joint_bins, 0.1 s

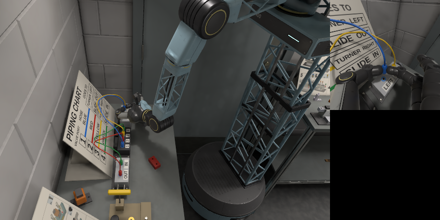R joints -12 90 -5 85 83 -60 86, 727 -159 105, 33 -85 -40, -93 -36 0, 6, tips 0 -17 158, 30 93 177, 0 13 161, -30 93 177. Torso joints 957. Camera 958 721 955, -34 -65 -68, -92 38 9

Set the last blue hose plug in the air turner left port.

128 133 128 123 129 126 126 0 128 128 128 128 128 128 128 128 128 128 128 128 128
